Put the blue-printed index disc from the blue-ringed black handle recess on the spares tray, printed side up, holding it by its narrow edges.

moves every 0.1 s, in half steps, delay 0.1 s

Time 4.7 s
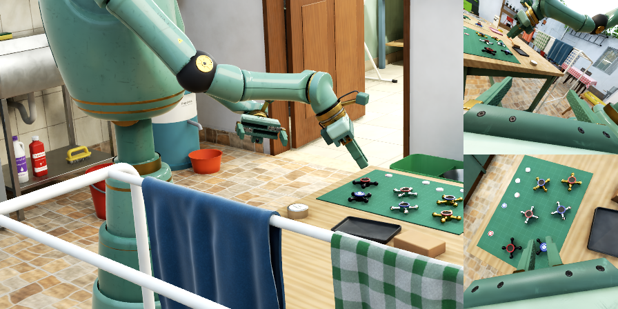C517 R568646680550586493486500401021e476578660 L512649756508507401404474491110e456593810

R500538500e492556508 L500538500e497542508
R500530500e492556506 L498532501e492542512
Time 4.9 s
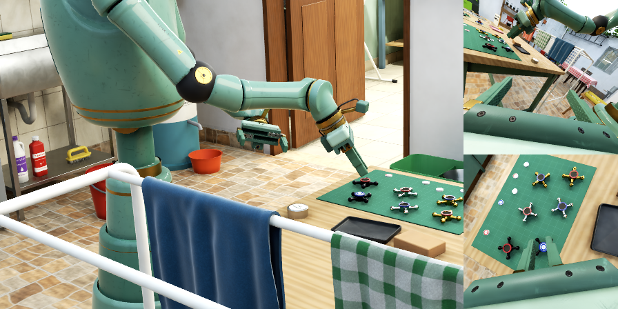C517 R568651680550586493486500401021e475584660 L512653755508507401404474491110e456598811

R499522498e491544509 L498522501e492532512
R500508500e494524511 Le497514508
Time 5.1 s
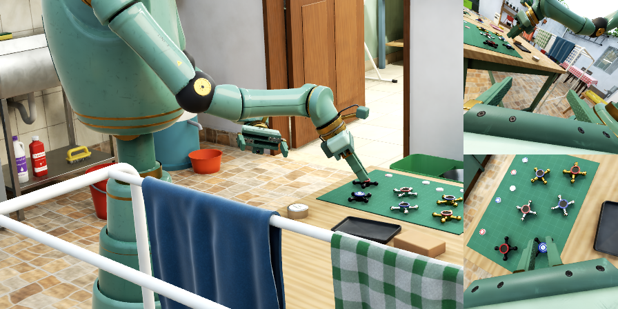C517 R568654680550586493486500401021e474590661 L512656755508507401404474491110e455602812

Re497506508
L500500500
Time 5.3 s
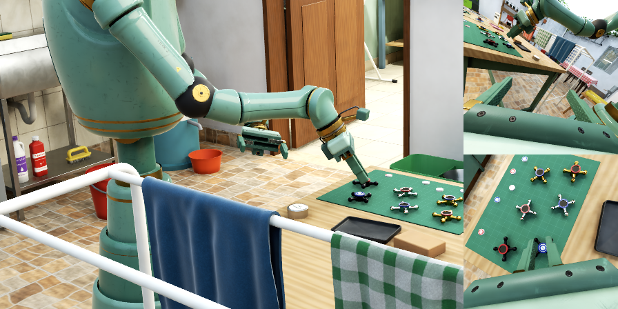C517 R568654680550586493486500401021e473593662 L512656755508507401404474491110e454604813

hold
hold
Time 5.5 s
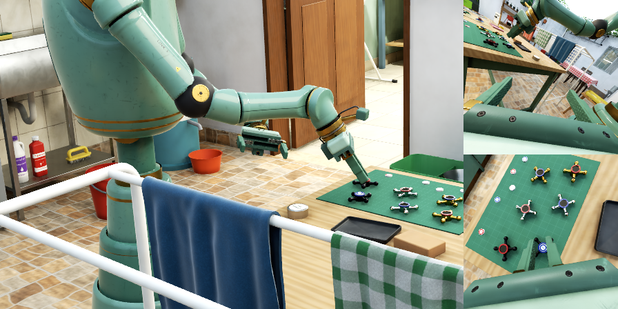C517 R568654680550586493486500401021e473593662 L512657755508507401404474491110e454604813

R496514500
R492528501
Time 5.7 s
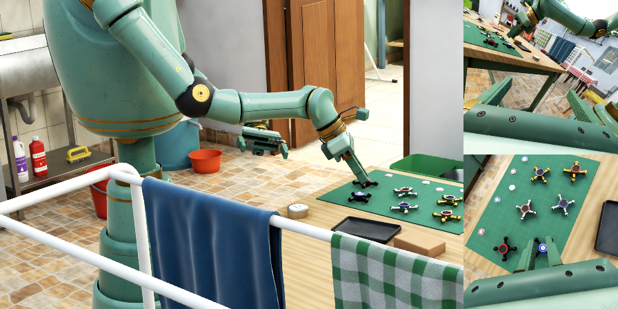C517 R568654680550586493486500401021e473593662 L512657755508507401404474491110e454604813

R492532501
R496526502501500497500
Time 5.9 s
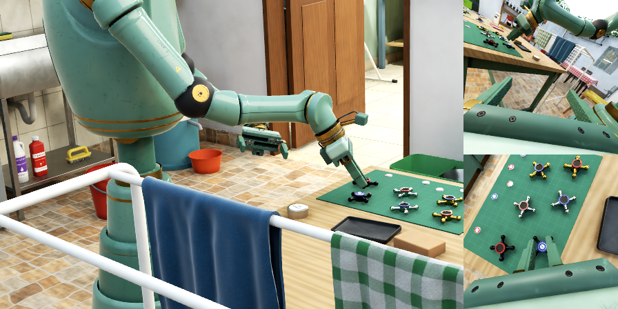C517 R567658680550586493486500401021e473593663 L512657755508507401404474491110e454604813

R498518501
R498512501
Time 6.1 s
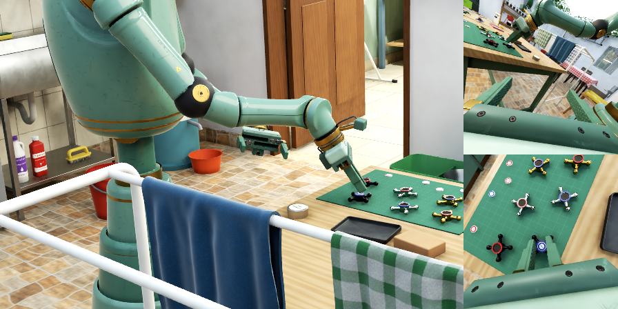C517 R567660680551586493486500401021e473593663 L512657755508507401404474491110e454604813

hold
hold
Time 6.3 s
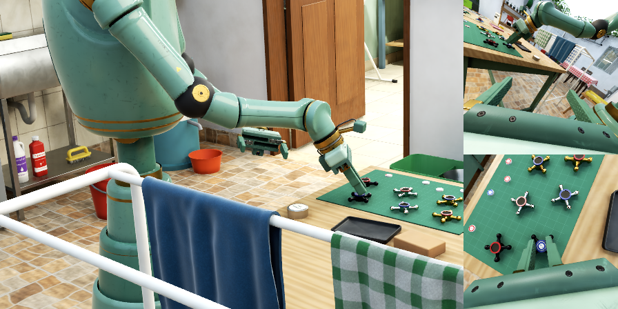C517 R567662680551586493486500401021e473593664 L512657755508507401404474491110e454604813

hold
R500500500
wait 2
R498500501500500500497
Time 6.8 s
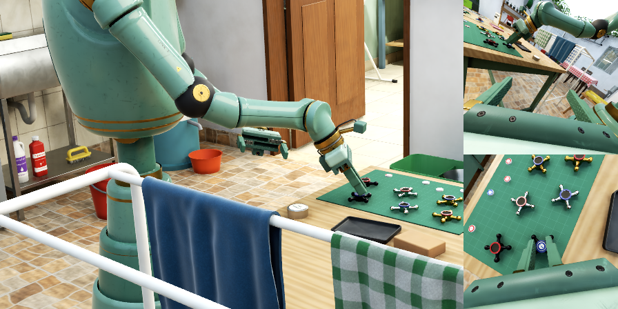C517 R567662680551586493486500401021e473593664 L512657755508507401404474491110e454604813

R498500501500500500496
hold
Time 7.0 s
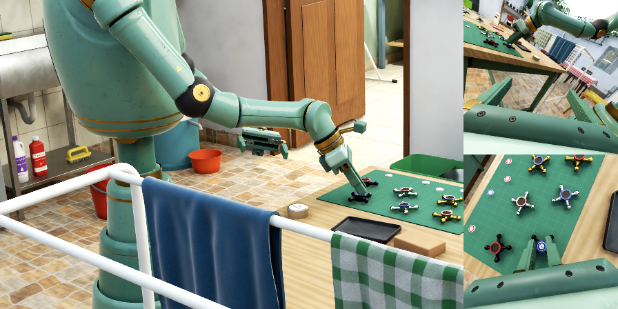C517 R567662680551586493486500401018e473593664 L512657755508507401404474491110e454604813

R500500500500500500497
hold
R500500500500500500496
R500500500500500500509
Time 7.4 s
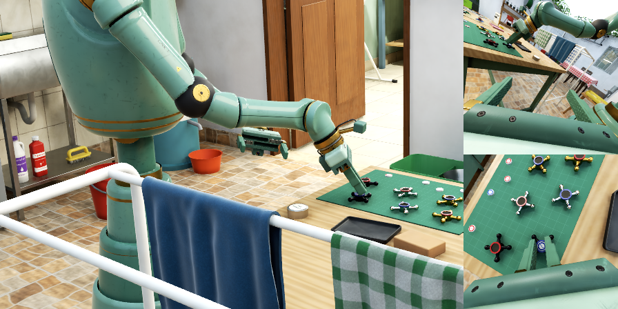C517 R567662680551586493486500401017e473593664 L512657755508507401404474491110e454604813

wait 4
R498494501
R499486498
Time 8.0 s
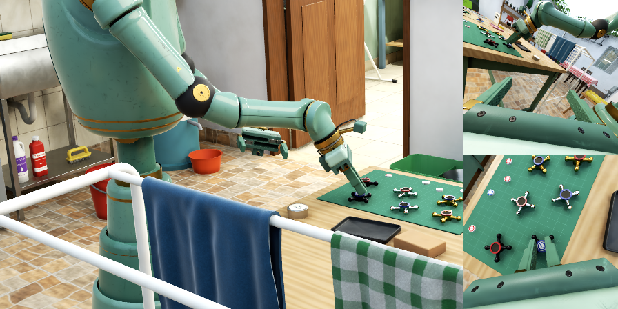C517 R567662680551586493486500401017e473593664 L512657755508507401404474491110e454604813

R499472492500502500500
R497462479500504500500
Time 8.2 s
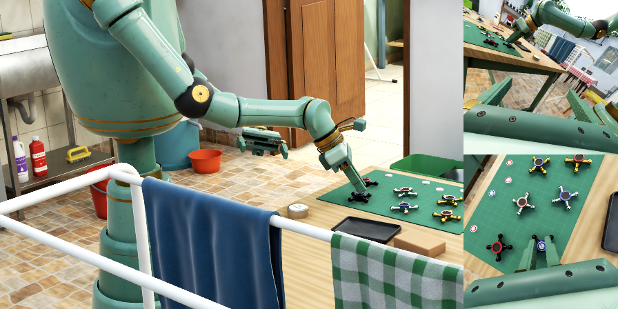C517 R567660680551586493486500401017e473594663 L512657755508507401404474491110e454604813

R494458452500506500500
R492460427500506500500
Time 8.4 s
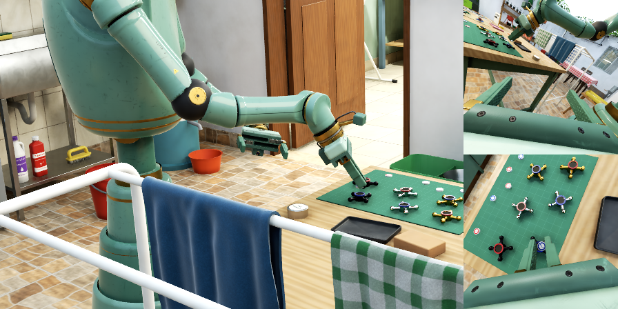C517 R567655678551586492485500401017e471594662 L512657756508507401404474491110e454604813

R491472410500506500500
R491484406500506500500
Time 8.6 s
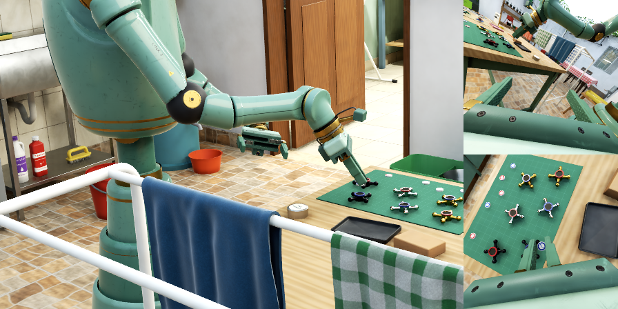C517 R566651669551586491482501402017e469595657 L512657755508507401404474491110e454604813

R490498404498508501500
R492504403500508500500
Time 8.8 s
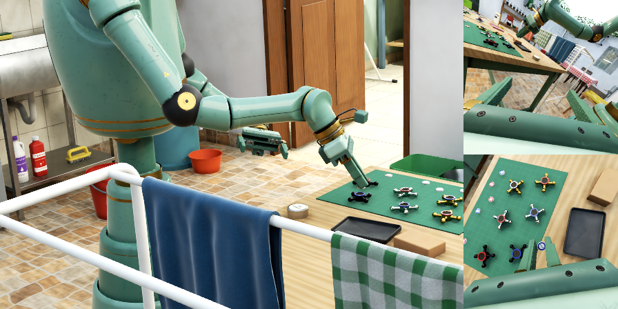C517 R565650659550586490480500402017e467595652 L512657755508507401404474491110e454604813

R490516404500506500500
R491526410500506500500
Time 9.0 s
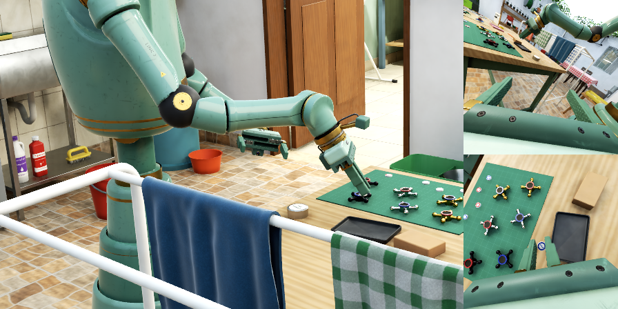C517 R564651649550586489477500403017e466594647 L512657755508507401404474491110e454604813

R492538423500506500500
R495542443500506500500
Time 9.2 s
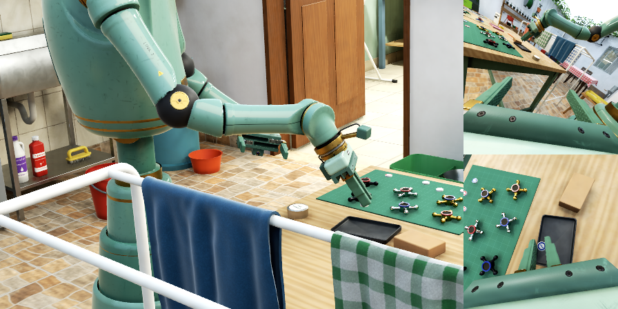C517 R563654640550586488475500403017e465593644 L512657755508507401404474491110e454604813

R494538468
R497526488
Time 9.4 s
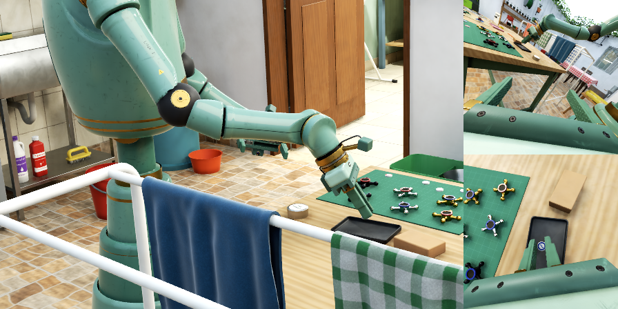C517 R563659635549586487473501404017e466592642 L512657755508507401404474491110e454604813

R499512498
hold
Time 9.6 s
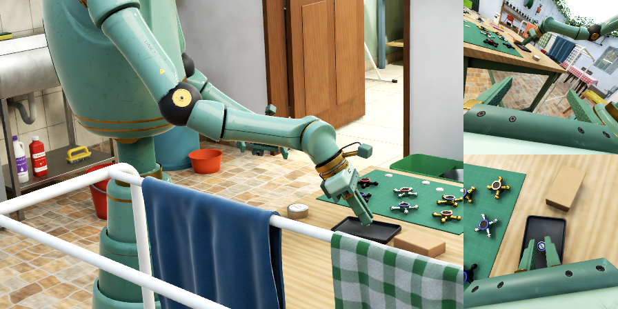C517 R563662634549586487473501404017e467592643 L512657755508507401404474491110e454604813

R500500500
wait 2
R500504500
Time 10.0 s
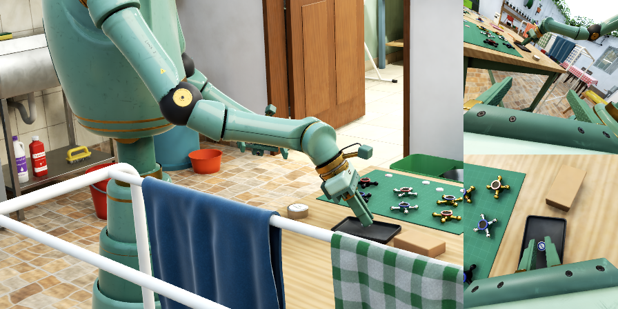C517 R563662634549586487473500404017e467592643 L512657755508507401404474491110e454604813

R500508500
R500510500
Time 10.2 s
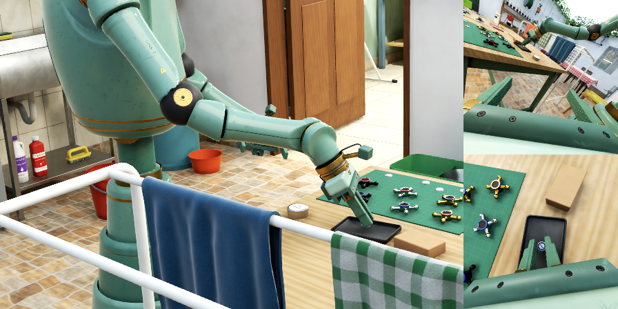C517 R563662634549586487473500404017e467591643 L512657755508507401404474491110e454604813

R498510501
R498508501
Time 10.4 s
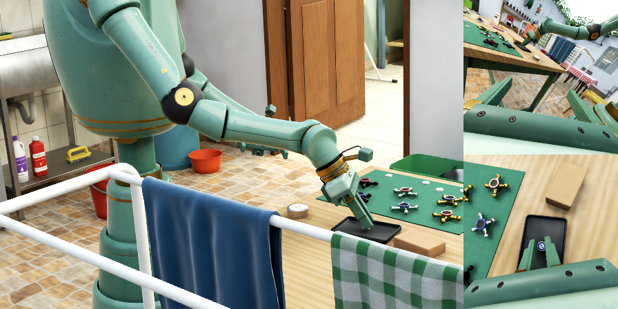C517 R563663634549586487473500404017e468591643 L512657755508507401404474491110e454604813

R498506501
R500504500
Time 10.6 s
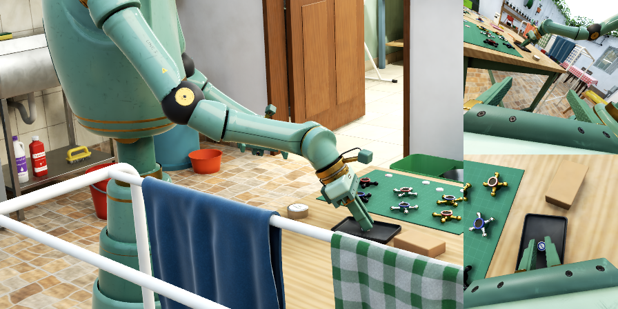C517 R563664634549586487473500404017e468591644 L512657755508507401404474491110e454604813

R500504500
R500504500
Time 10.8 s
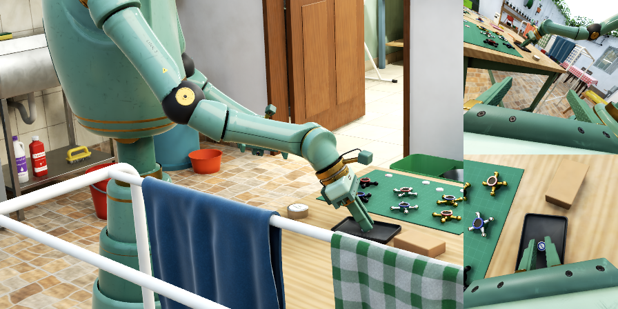C517 R563665634549586487473501404017e468591644 L512657755508507401404474491110e454604813

R498504501
R500500500
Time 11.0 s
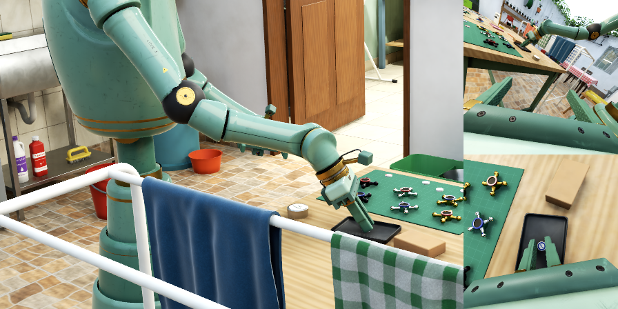C517 R563665634550586487473500404017e468591644 L512657755508507401404474491110e454604813

R500498500
hold
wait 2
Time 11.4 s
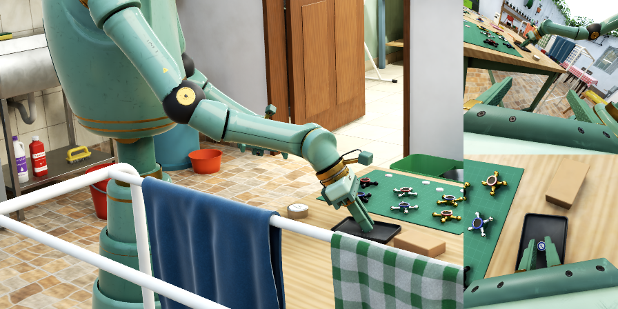C517 R563665634549586487473500404017e468591644 L512657755508507401404474491110e454604813

hold
R500498500500500500510
hold
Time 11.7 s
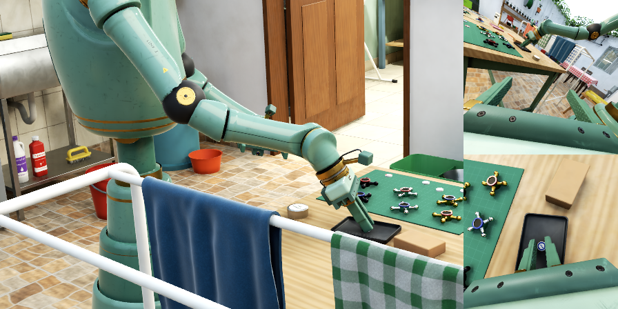C517 R563665634549586487473500404017e468591644 L512657755508507401404474491110e454604813

R498500501
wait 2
R500490500
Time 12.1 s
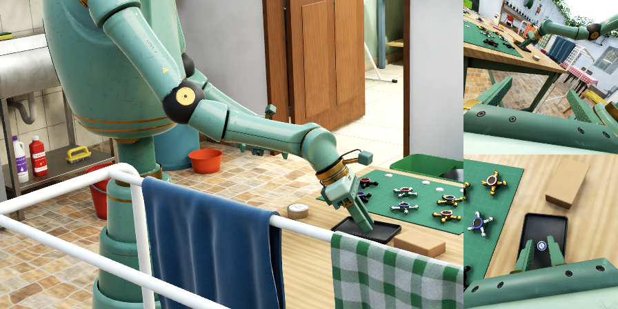C517 R563665634549586487473500404027e468591644 L512657755508507401404474491110e454604813

R500478500500502500519
R496458500
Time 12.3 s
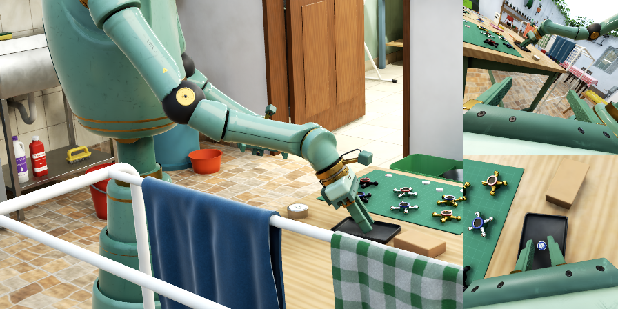C517 R563665634549586487473500404027e468591644 L512657755508507401404474491110e454604813

R492442501500500500539
R480422504
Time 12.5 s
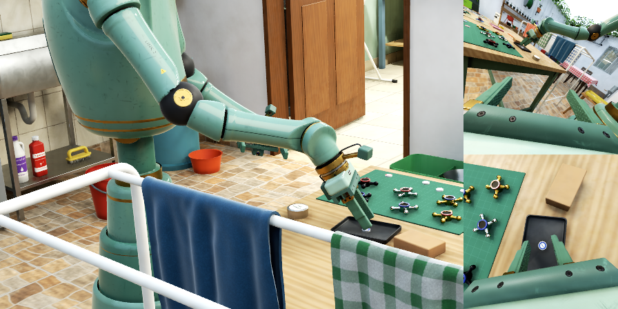C517 R563661634549586486473500404046e466592643 L512657755508507401404474491110e454604813

R469412509
R466424508
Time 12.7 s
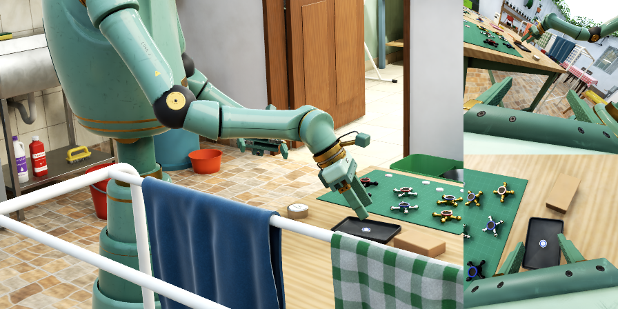C517 R561653634549586487473500404066e463593640 L512657755508507401404474491110e454604813

R475450507
R486476504
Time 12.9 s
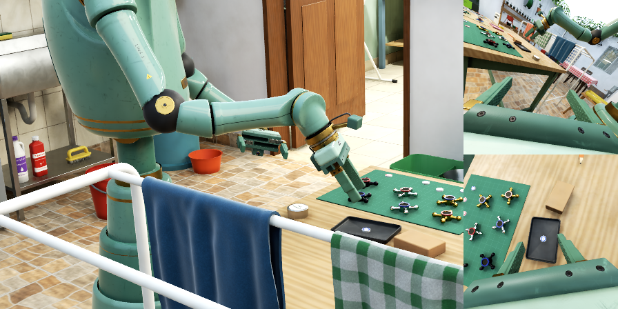C517 R557644635550586486473500404066e458594638 L512657755508507401404474491110e454604813

hold
hold
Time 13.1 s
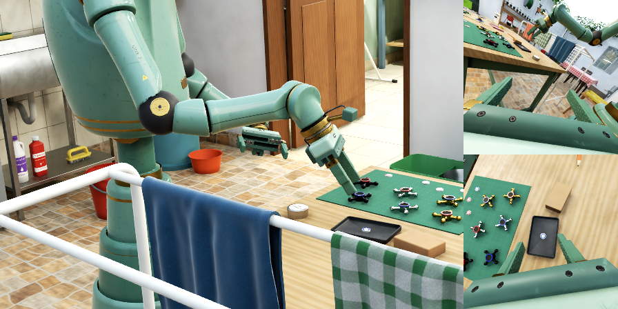C517 R556641636550586487473500404066e456594637 L512657755508507401404474491110e454604813

hold
hold
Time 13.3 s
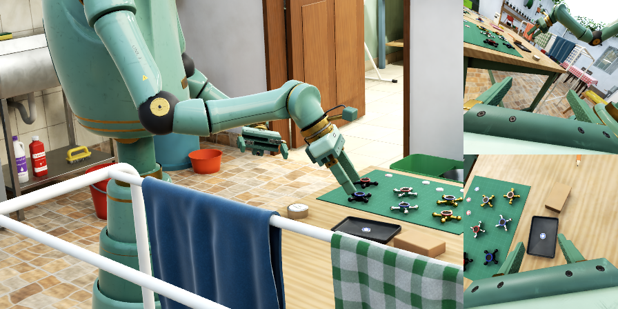C517 R556642636549586486473500404066e456594637 L512657755508507401404474491110e454604813

hold
hold
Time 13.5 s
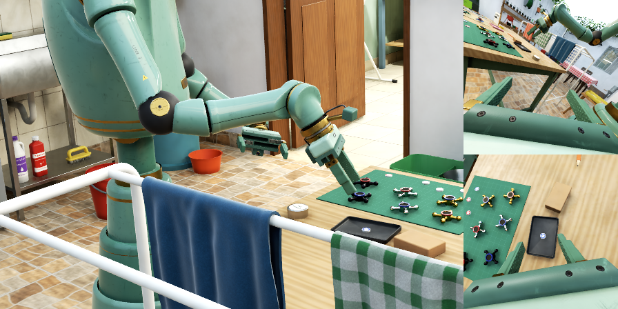C517 R556641636549586487473500404066e456594637 L512657755508507401404474491110e454604813

hold
hold
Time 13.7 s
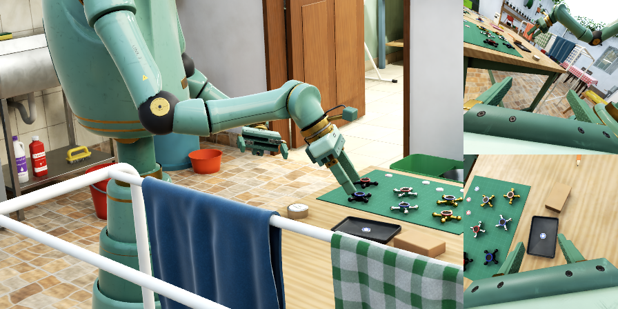C517 R556642636549586487473500404066e456594637 L512657755508507401404474491110e454604813

hold
hold
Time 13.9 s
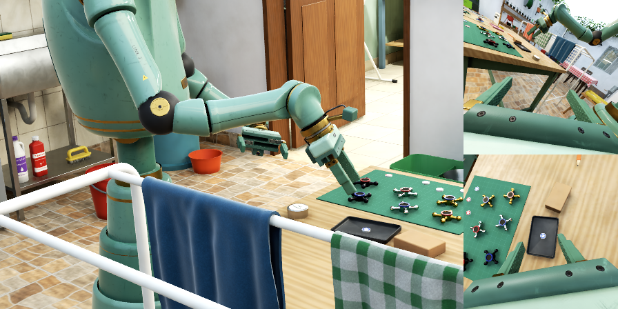C517 R556642636549586487473500404066e456594637 L512657755508507401404474491110e454604813

done
